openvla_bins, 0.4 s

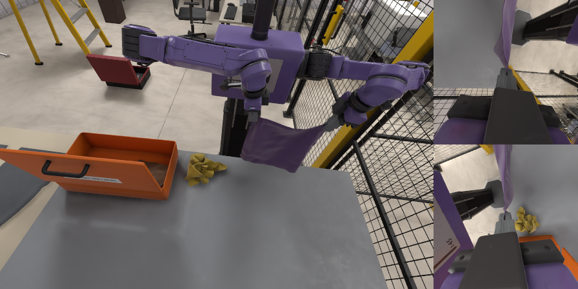R 126 -95 685, 16 49 86, -15 87 -47, 2. L 376 -59 670, -19 44 88, 15 -87 47, 2. Base. Camera 1657, 4 -62 -78

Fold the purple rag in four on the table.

129 123 132 132 129 127 0 129 123 132 132 129 128 1 128 128 128
